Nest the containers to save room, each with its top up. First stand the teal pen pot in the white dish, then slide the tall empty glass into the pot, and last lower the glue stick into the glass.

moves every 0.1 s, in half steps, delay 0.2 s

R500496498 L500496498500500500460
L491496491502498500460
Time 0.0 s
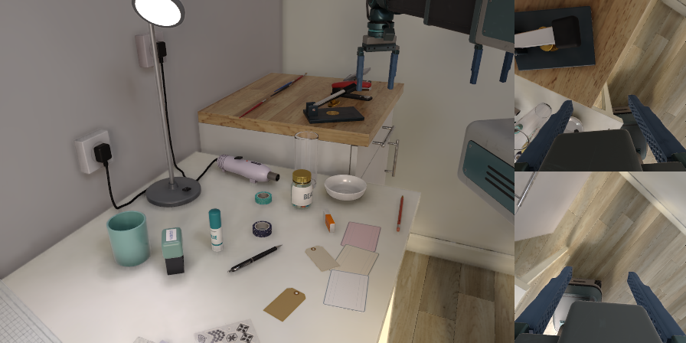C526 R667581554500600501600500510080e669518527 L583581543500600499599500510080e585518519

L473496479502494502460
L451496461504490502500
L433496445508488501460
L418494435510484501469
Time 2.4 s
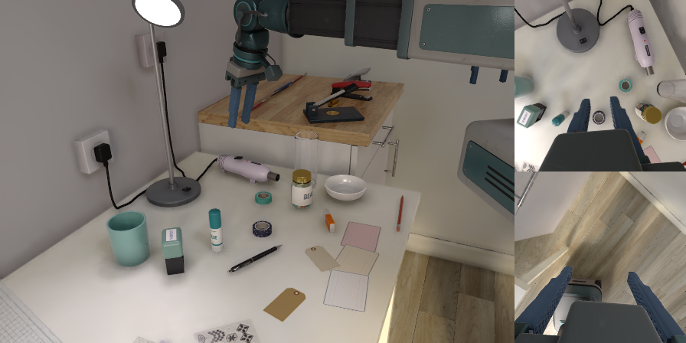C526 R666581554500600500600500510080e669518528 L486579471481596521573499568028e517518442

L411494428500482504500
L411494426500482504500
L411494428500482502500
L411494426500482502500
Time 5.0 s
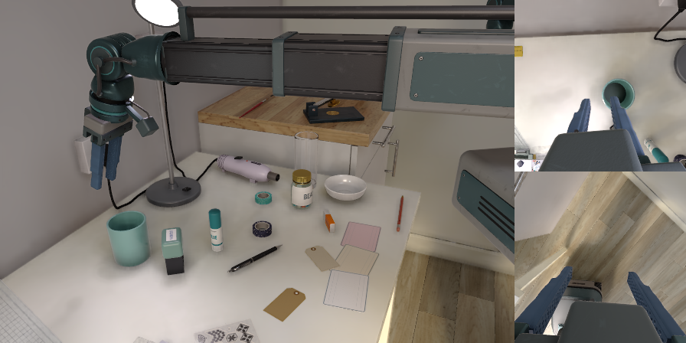C526 R666593554500600500600500510080e669528528 L426589425471595513540500592028e468528408

R504556498e502546498 L502552500e500546500
R502556498e500546500 L502552500e498546500
R502556498e500546500 L502552498e498546500
R502556498e500546500 L502554498e498546500
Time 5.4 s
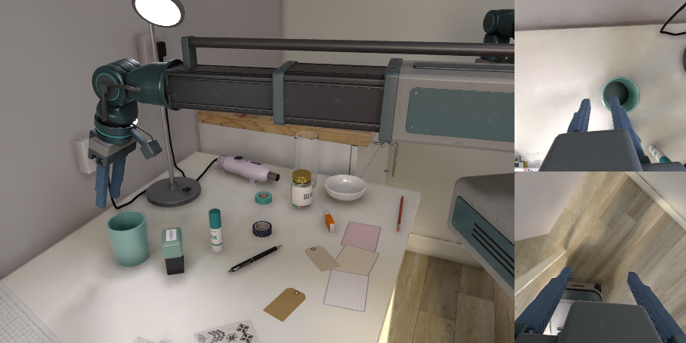C526 R667603554500600500600500510080e669538528 L426599425471595513540500592028e468538408

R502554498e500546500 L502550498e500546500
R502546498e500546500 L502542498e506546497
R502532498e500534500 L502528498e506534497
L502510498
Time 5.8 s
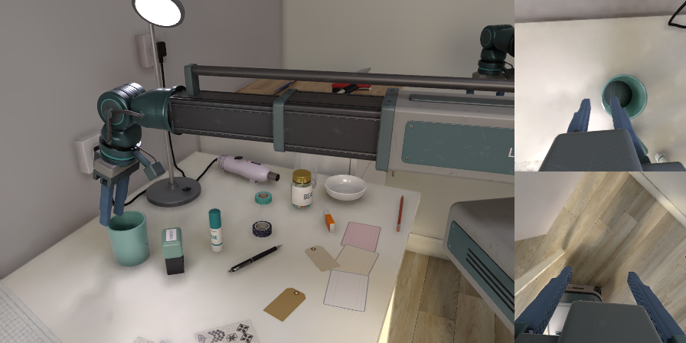C526 R666613554500600500600500510080e669548528 L427609425470595513540500592028e468548408

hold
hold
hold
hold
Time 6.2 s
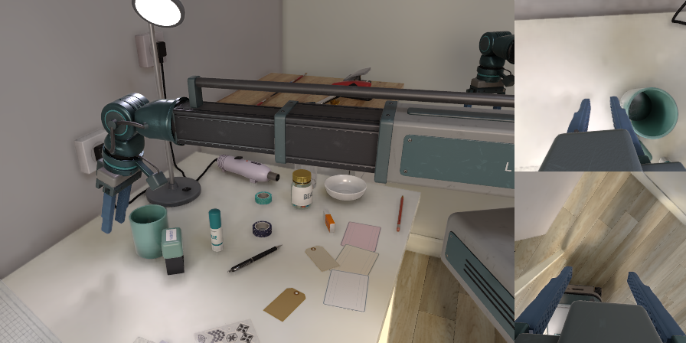C526 R667616553500600501600500510080e669553528 L427612425469594513540500592028e469553408

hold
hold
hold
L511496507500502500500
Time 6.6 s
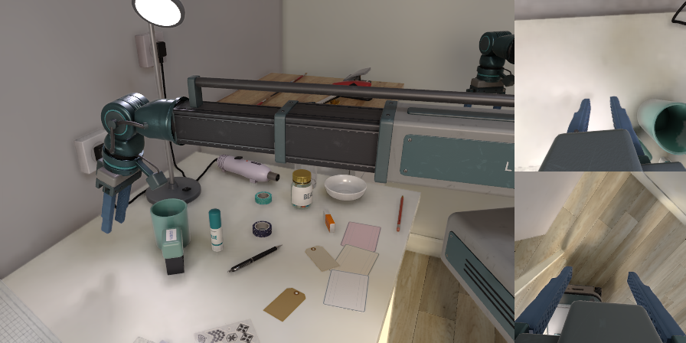C526 R667616553500600500600500510080e669553528 L427612425469594513540500592028e469553408

L522496516500504500500
L533496526500506500500
L540496532500508500500
L542496535500508500500
L540496536502508500500
